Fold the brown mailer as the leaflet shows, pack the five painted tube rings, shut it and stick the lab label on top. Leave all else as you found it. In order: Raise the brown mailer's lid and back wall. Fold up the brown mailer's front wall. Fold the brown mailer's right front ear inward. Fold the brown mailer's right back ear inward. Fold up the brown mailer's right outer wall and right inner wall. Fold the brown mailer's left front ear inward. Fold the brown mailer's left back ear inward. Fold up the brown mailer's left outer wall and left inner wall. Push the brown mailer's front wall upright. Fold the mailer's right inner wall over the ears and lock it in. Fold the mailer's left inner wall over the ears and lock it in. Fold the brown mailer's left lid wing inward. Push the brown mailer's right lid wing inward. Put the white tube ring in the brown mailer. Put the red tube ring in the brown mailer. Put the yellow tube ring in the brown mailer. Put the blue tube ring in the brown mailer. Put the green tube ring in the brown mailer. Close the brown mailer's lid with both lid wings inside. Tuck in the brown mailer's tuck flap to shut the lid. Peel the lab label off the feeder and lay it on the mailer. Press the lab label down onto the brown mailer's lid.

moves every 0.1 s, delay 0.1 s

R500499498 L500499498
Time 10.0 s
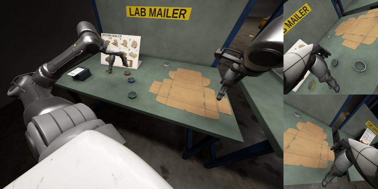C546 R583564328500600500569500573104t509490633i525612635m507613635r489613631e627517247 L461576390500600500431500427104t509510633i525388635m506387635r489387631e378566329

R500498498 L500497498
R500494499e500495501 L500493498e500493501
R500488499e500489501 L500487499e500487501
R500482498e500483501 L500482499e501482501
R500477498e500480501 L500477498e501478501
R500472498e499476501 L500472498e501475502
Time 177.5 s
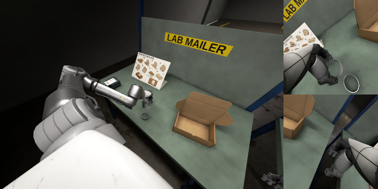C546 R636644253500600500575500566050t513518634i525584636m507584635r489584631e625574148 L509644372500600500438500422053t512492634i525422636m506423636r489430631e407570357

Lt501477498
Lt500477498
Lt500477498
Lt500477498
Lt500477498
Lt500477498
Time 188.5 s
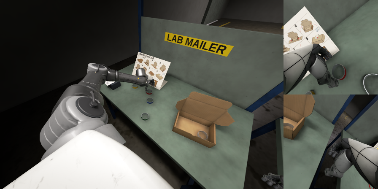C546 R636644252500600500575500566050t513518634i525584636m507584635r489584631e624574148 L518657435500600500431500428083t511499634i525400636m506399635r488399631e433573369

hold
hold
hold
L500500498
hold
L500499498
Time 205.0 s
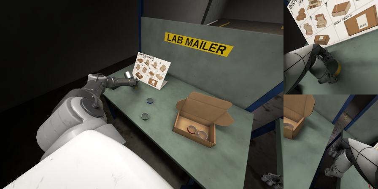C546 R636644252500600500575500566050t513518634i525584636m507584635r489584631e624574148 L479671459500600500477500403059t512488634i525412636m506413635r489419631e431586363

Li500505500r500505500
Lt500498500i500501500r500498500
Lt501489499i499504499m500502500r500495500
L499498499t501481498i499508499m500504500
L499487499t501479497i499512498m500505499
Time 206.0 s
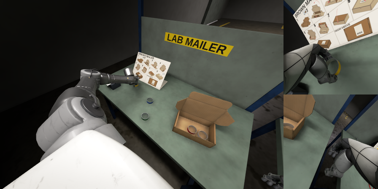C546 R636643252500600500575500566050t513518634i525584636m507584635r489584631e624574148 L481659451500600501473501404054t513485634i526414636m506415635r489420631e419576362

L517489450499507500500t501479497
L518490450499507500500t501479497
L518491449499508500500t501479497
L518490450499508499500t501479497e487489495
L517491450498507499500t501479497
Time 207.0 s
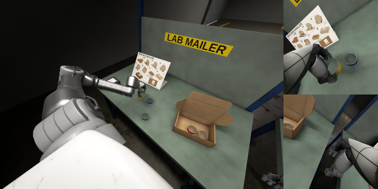C546 R636644253500600500575500566050t513518634i525584636m507584635r489584631e625574148 L499649401500600501450501414054t513485634i526414636m506415635r489421631e405570356

L518491450499507500500t500479497
L517491450499508500500t500479497e504506501
L515492455499507500500t500479497e505506502
L513492462499506500500t500479497e506507502
L508495475t500479497e505507501
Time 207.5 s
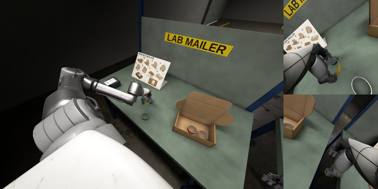C546 R636643253500600500575500566050t513518634i525584636m507584635r489584631e625574148 L508644377500600501440501420054t513485634i526414636m506415635r489421631e406573356

L503498489t500479497e503503501
Lt500479497
Lt500479497
Lt500479497
L500499499t500479497
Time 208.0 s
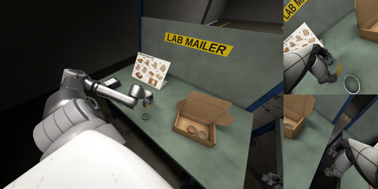C546 R636644253500600500575500566050t513518634i525584636m507584635r489584631e625574148 L510644373500600500438500421054t513485634i526414636m506415635r489421631e407574356

Lt500479497 B500498502
Lt500479497 B500488511
Lt500479497 B501474524
Lt500479497 B502459537
Lt500479497 B503448547
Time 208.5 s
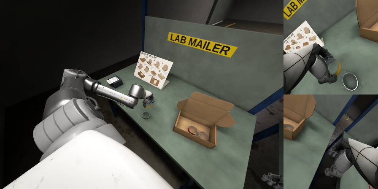C546 R637643252500600500575500566050t513518634i525584636m507584635r489584631e626574146 L511644372500600500438500421054t513485634i526414636m506415635r489421631e409574355

L503497496t500479497 B503442553
Lt500479497 B503441554
Lt500479497 B503444551
Lt500479497 B503452544
Lt500479497 B502465533
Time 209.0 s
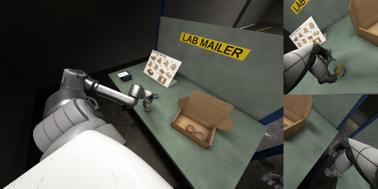C546 R636644253500600501575500566050t513518634i525584636m507584635r489584631e621574149 L510643374500600500438500422054t513485634i526414636m506415635r489421631e407574360

Lt500479497 B501480519
Lt500479497
Lt500479497
Lt500479497
Lt500479497
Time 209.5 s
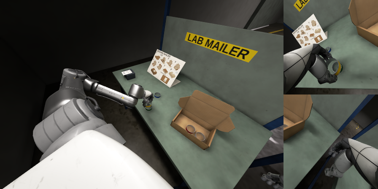C546 R636643253500600500575500567050t513518634i525584636m507584635r489584631e625574148 L510644373500600500438500421054t513485634i526414636m506415635r489421631e407574355

Lt500479497
Lt500479497
Lt500479497
Lt500479497
Lt500479497
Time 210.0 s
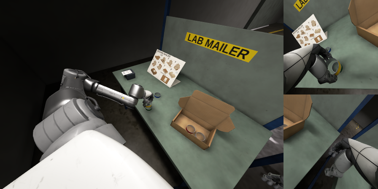C546 R636644253500600500575500566050t513518634i525584636m507584635r489584631e624574148 L510644373500600500438500421054t513485634i526414636m506415635r489421631e407574356

Lt499479497
L501499498t499479497
L511499492t499479497
L522499485500501500500t499479497
L533500478t499479497
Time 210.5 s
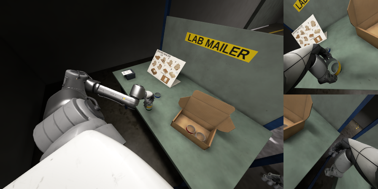C546 R636644253500600500575500566050t513518634i525584636m507584635r489584631e625574148 L514644370500600500438500422054t513485634i526414636m506415635r489421631e411578357

L540500474500502500500t499479497
L544500472t499479497e546534507
L544500472500502500500t499479497e549530506
L543500472500502500500t499479497e551528504
L542500472500502500500t499479497e551527501
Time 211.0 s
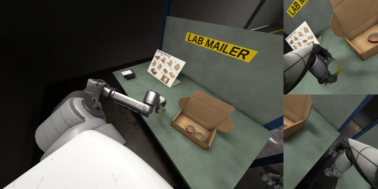C546 R636644253500600500575500566050t513518634i525584636m507584635r489584631e624574148 L536644357500600500435500424054t513485634i526414636m506415635r489421631e433595360

L543500473500502500500t499479497e552524498
L543500474t499479497e553520496
L544501478500502500500t499479497e551515495
L544503483t499479497e549511495
L545504490500502499500t499479497
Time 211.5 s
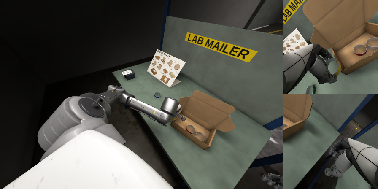C546 R636644253500600500575500566050t513518634i525584636m507584635r489584631e624574148 L559646345499600500433499426054t513485634i526414636m506415635r489421631e460605358

L544505496t499479497
L539504499500502499500t499479497
L531503500t499479497
L517501501t499479497
Lt499479497
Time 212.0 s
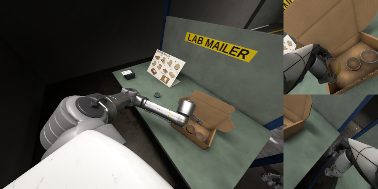C546 R635644253500600500575500566050t513518634i525584636m507584635r489584631e624574148 L578648344499600500431499427054t513485634i526415636m506415635r489421631e476606355

Lt499479497
L498499500t499479497
L499501500t499479497
L499511500t499479497
L499523500t499479497e498506496
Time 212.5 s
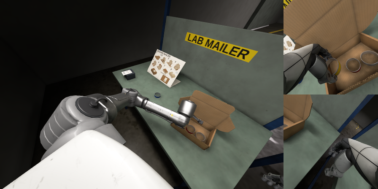C546 R636644253500600500575500566050t513518634i525584636m507584635r489584631e624574148 L578650344500600500432500427054t513485634i526415636m506415635r489421631e476607354

L498531500t499479497
L498533500t499479497
L498531500t499479497
L498527500t499479497
L499521500t499479497
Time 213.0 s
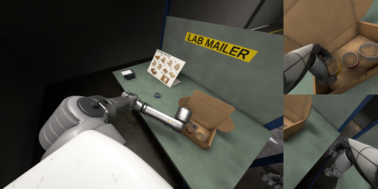C546 R636644253500600500575500566050t513518634i525584636m507584635r489584631e624574148 L578665344500600500431499427054t513485634i526415636m506415635r489421631e475611351

L499514500t499479497
L498507499t499479497e501500499
Lt498479497
Lt498479497
Lt498479497
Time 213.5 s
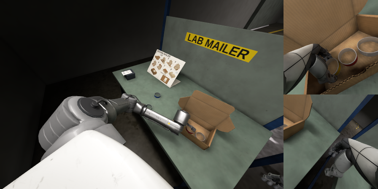C546 R636644253500600500575500566050t513518634i525584636m507584635r489584631e624574148 L578670344500600500431500427054t513485634i526415636m506415635r489421631e474614349

L499499500t498479497
Lt498479497
L499499501t498479497m501507498
L498499501t498479497
Lt498479497
Lt498479497
Lt498479497
Lt498479497
Lt499489499i499507499m500503499
Lt500499500i500500501m500501500
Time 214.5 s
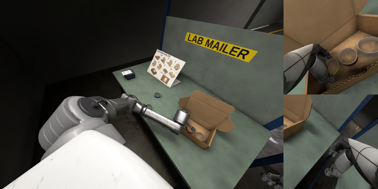C546 R636644253500600500575500566050t513518634i525584636m507584635r489584631e624574148 L578670344500600500431500427055t513486634i526415636m507415634r489421631e474614349

Lt500501500i500499500m500499500r500499500
hold
Lt500501500i500499500m500499500r500498500
Li500499500m500499500r500498500
Lt499504500i500495500m500495500r500494500
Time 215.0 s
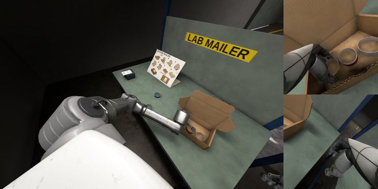C546 R636644253500600500575500566050t513518634i525584636m507584635r489584631e624574148 L578670344500600500431500427059t512488634i526413636m508413635r489419631e474614349

Lt499506499i499492499m500492500r500488500
Lt499508500i499490500m499489501r500484500
Lt499508500i499491500m499490501r500486500
Lt499505500m499494500
hold
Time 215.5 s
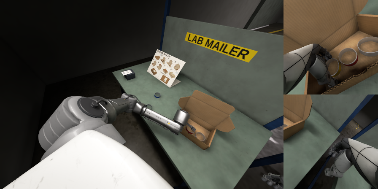C546 R636644253500600500575500566050t513518634i525584636m507584635r489584631e624574148 L578670344500600500431500427082t511498634i525400636m507399636r489400631e474614349

hold
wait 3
L499491500
L499477500
L499463500
L498455500e506483514
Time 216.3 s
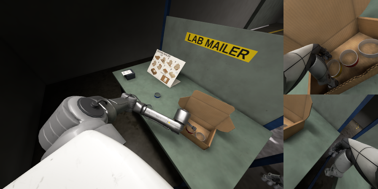C546 R636644253500600500575500566050t513518634i525584636m507584635r489584631e624574148 L578664344500600500431500427083t511499634i525399636m506399635r489399631e474611351

L498453500e507481515
L497457500
L487467500500502501500
L468482499500503501500
L452494503500503500500
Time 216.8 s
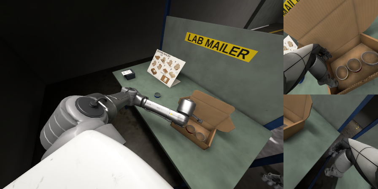C546 R635644253500600500575500566050t513518634i525584636m507584635r489584631e624574148 L574644344500600500430500428083t511499634i525399636m506399635r489399631e471604358

L444499509500503500500e445490510
L446500519500504500500e442482511
L453500530500504501500e444476510
L458500539499503501500e446472508
L461500543499503500500e450468506
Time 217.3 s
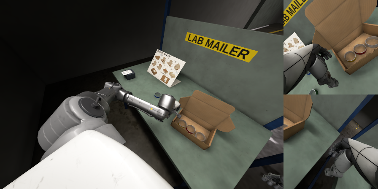C546 R636644253500600501575500566050t513518634i525584636m507584635r489584631e624574148 L549644354500600501426501433083t511499634i525399636m506399635r489399631e442595362

L461500543500503500500
L461499543500503500500
L461499544500503500500
L462499544500503500500
L464500543500504500500
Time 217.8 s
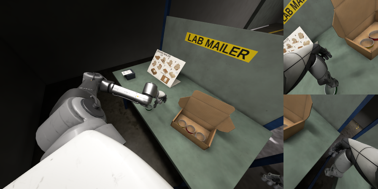C546 R636644253500600500575500566050t513518634i525584636m507584635r489584631e624574148 L532644374500600500422500437083t511499634i525399636m506399635r489399631e423581363

L466500545500504499500e479468499
L477504546500503499500e492478502
L494508547500503500500e509492507
L512513545501503500500e526505512
L525515541501503500500e536512514
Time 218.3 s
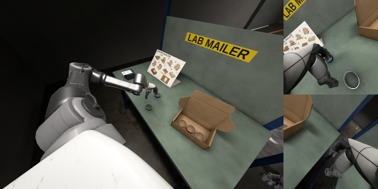C546 R636643253500600500575500566050t513518634i525584636m507584635r489584631e625574148 L520646400500600499418499443083t511499634i525399636m506399635r489399631e419569365

L532516537501503500500
L534516535501503500500
L532514532501503500500
L528512527501503500500
L520509518
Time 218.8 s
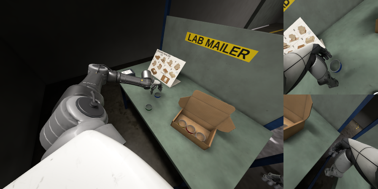C546 R636643252500600500575500566050t513518634i525584636m507584635r489584631e624574148 L535655420500600499415499448083t511499634i525399636m506399635r489399631e440575370

L510504508
hold
hold
hold
hold
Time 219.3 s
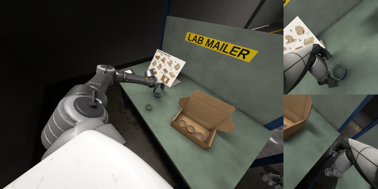C546 R636643252500600500575500566050t513518634i525584636m507584635r489584631e624574148 L539656423500600500414500449083t511499634i525399636m506399635r489399631e444576371

hold
L500500498
L500500498
hold
hold
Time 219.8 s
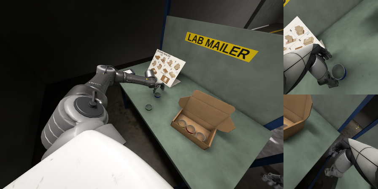C546 R636643252500600500575500566050t513518634i525584636m507584635r489584631e624574148 L539657423500600500414500449083t511499634i525399636m506399635r489399631e444577370

L499508499t501496500i500502500m500504500r500503500
L499517499t501494500i500504500m500505500r500505500
L499523499m500505500r500505500
L499523499t501495500i500504500m500505500r500505500
L500522499t501495500i500504500m500505500r500505500
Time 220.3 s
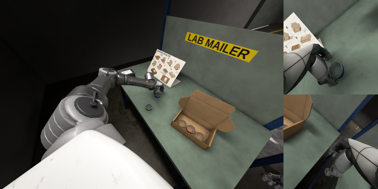C546 R636643252500600500575500566050t513518634i525584636m507584635r489584631e624574148 L539666423500600500414500449072t512493634i525404636m506405635r489405631e447582369

L499519499t501495500i500504500m500505500r500505500
L499511499t501495500i500504500m500505500r500505500
L499503499t501495500i500504500m500505500r500505500
Li500504500m500505500r500505500
Lt500501500i500504500m500501500r500505500
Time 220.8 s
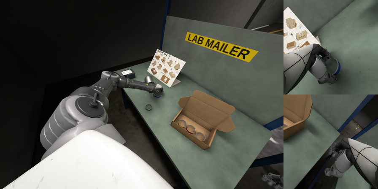C546 R636643252500600500575500566050t513518634i525584636m507584635r489584631e624574148 L539671423500600500414500449059t513486634i525410636m506412635r489413631e448585368

Li500505500r500505500
Li500505500m500499500r500505500
Li500505500r500505500
Lt501491500i500502500m500502500r499500500
Lt501483499i500505499m500505499r500498500
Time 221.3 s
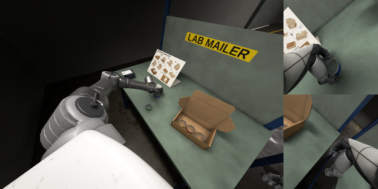C546 R636643252500600500575500566050t513518634i525584636m507584635r489584631e624574148 L539671423500600500414500449058t512488634i525415636m506412635r489420631e448585368

Lt502477497i499509498m500506499r500498500
Lt501480497i499512498m500506499
L500497499t501480497i499514498m500508499r500502500
L500485499t501480497
L499472496t501480497
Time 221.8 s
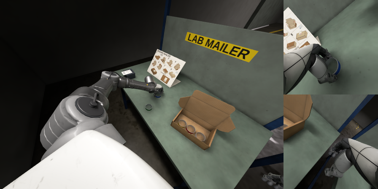C546 R636643252500600500575500566050t513518634i525584636m507584635r489584631e624574148 L539669423500600500414500449055t513484634i526414635m506413635r489419631e448584368

L497467483500499500500t501480497
L495471467t501480497
L494477455500498500500t501480497
L493483449500497500500t501480497e475500493
L493487446499497500500t501480497e477502492
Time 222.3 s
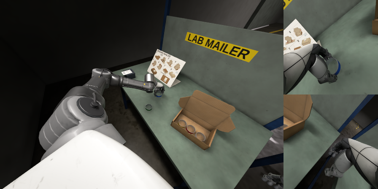C546 R636643252500600500575500566050t513518634i525584636m507584635r489584631e624574148 L537656407500600501416500446055t513484634i526414635m506413635r489420631e435580367

L494488446499497500500t501480497e481504492
L494489445499497500500t501480497e485505493
L494488445499497500500t501480497e487506493
L493488446499497500500t501480497
L495488446499497501500t501480497
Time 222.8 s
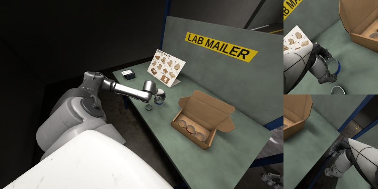C546 R636644253500600500575500566050t513518634i525584636m507584635r489584631e624574148 L534649379501600501419501441055t513484634i526414635m506413635r489420631e425583362

L502489447499497501500t501480497
L510491450499497501500t501480497
L523495456499497500500t501480497
L534498463499497500500t501480497e544528499
L541500470500497501500t501480497e553526500
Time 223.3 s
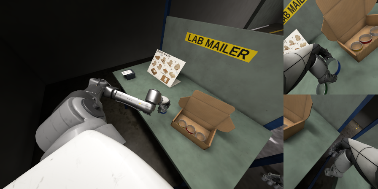C546 R636644253500600500575500566050t513518634i525584636m507584635r489584631e625574148 L542646356501600500423501436055t513484634i526414635m506413635r489420631e436595361

L543501474500497501500t501480497e555523498
L544501475500498500500t501480497
L543501475500498500500t501480497
L543501475500497500500t501480497
L543501476500497500500t501480497e553512488
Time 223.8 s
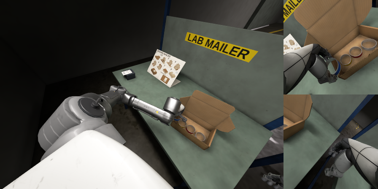C546 R636644253500600500575500566050t513518634i525584636m507584635r489584631e624574148 L565647343499600500427500432055t513484634i526414635m506413635r489420631e463606357

L543500476500497499500t501480497e552508487
L543500477500497499500t501480497
L542501476t501480497
L541501477500498500500t501480497
L537500479501497499500t501480497i498514499m501507499e542500481
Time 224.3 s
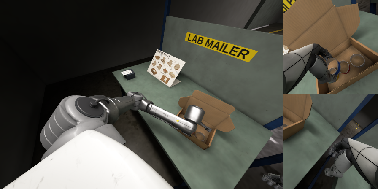C546 R636644253500600500575500566050t513518634i525584636m507584635r489584631e624574148 L588648331499600500430499429055t513484634i526414635m506413635r489420631e489610348

L530500483t501480497
L517499490500499499500t501480497
Lt501480497
Lt501480497
Lt501480497
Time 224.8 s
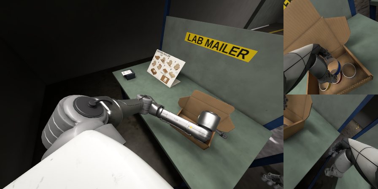C546 R635644253500600500575500566050t513518634i525584636m507584635r489584631e624574149 L596648327500600500432500427055t513484634i525414636m507413635r489420631e498609344

Lt501480497
Lt501480497
Lt501480497
L498499501t501480497
Lt501480497
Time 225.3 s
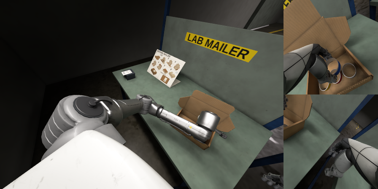C546 R635644253500600500575500566050t513518634i525584636m507584635r489584631e624574148 L596648327500600500431500427055t513484634i525414636m507413635r489420631e498609344

Lt501480497
Lt501480497
Lt501480497
L499506500t501480497
L499518500t501480497
L498528500t501480497
